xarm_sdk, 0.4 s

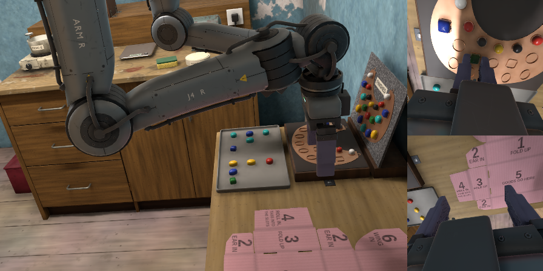R 358 -173 201, 0 0 -100, 0 -100 0, 94. L 401 179 61, 0 0 -100, 0 -100 0, 17. Base. Camera 247 -813 609, -13 87 -48, 99 7 -13
right.set_servo_cartesian([358.3, -173.0, 200.8, -180.0, 0.0, 0.0])
right.set_gripper_position(850)
left.set_servo_cartesian([401.0, 179.1, 60.8, -179.9, 0.0, 0.0])
left.set_gripper_position(155)
base.move(0.0, 0.0, 0.0)

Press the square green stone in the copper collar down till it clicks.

right.set_servo_cartesian([358.2, -173.0, 201.1, -180.0, 0.0, 0.0])
left.set_servo_cartesian([401.0, 179.1, 59.7, -179.9, 0.0, 0.0])
left.set_gripper_position(0)
